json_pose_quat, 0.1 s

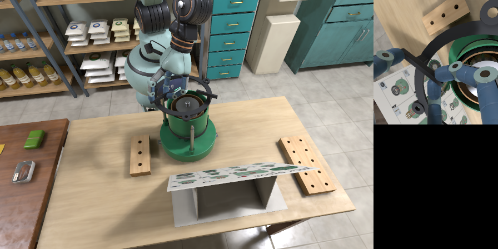R 361 -136 335, 6 -41 -91, -11 90 -41, 31, tips 0 -53 146, 8 3 136, -9 3 136. Base. Camera 778 -304 766, -52 30 -80, 51 86 -1
{"arm": {"position": [0.361, -0.136, 0.335], "rotation": [0.015, -0.060, 0.976, -0.211], "gripper": 0.031, "thumb": [0.000, -0.053, 0.146], "index": [0.008, 0.003, 0.136], "middle": [-0.009, 0.003, 0.136]}, "base": [0.000, 0.000, 0.000]}

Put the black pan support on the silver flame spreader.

{"arm": {"position": [0.359, -0.116, 0.308], "rotation": [0.013, -0.061, 0.977, -0.203], "gripper": 0.016, "thumb": [0.000, -0.051, 0.146], "index": [-0.003, -0.001, 0.128], "middle": [0.003, -0.001, 0.127]}}
